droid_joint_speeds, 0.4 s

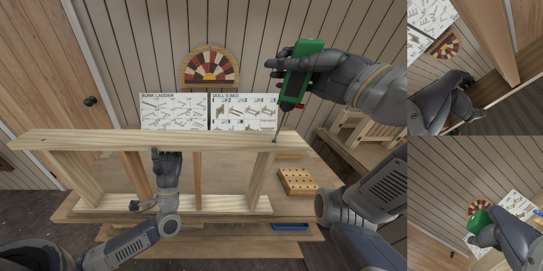R joints 11 75 -8 117 42 -93 102, 460 -54 1359, 33 94 -2, 94 -33 4, 2, tips 13 26 127, 23 48 113, 4 38 106, -12 48 117, -40 75 104. L joints 77 35 -118 113 65 71 112, 403 207 1155, 0 2 100, -97 -22 0, 63, tips 15 -8 124, 21 -86 125, 4 -86 125, -13 -86 122, -27 -80 109. Torso joints 533. Base. Head 12 36. Camera 117 19 1410, 79 17 -59, 21 -98 0

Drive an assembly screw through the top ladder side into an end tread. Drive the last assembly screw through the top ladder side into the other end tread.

[-0.01, -0.02, -0.02, 0.02, -0.04, 0.00, 0.03, 1.00, 0.000, 0.000, 0.000, 0.000, 0.000, 0.000, 0.000, 0.000, 0.000, 0.000, 0.000, 0.000, 0.000, 0.000, 0.000, 0.00, 0.00, 0.01, 0.00, 0.00, 0.00, 0.00, 0.50, 0.000, 0.000, 0.000, 0.000, 0.000, 0.000, 0.000, 0.000, 0.000, 0.000, 0.000, 0.000, 0.000, 0.000, 0.000, 0.000, 0.000, 0.000, 0.000, 0.00, 0.00]
